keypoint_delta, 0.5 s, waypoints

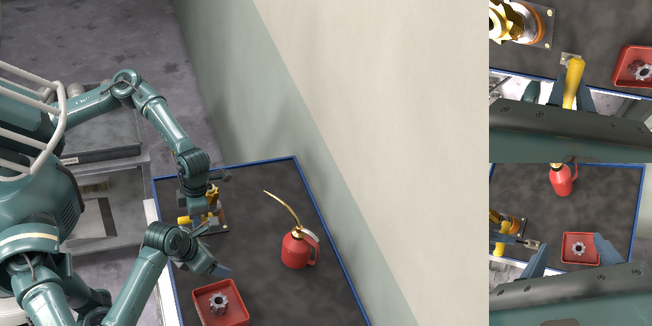R -37 1159 887, 48 80 36, 60 0 -80, 75. L -91 1231 1064, -1 100 0, 23 0 -97, 19. Base. Camera 1366, 2 69 72, 100 -3 0

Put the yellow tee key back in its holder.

R500500500 L500512500496500519504500482
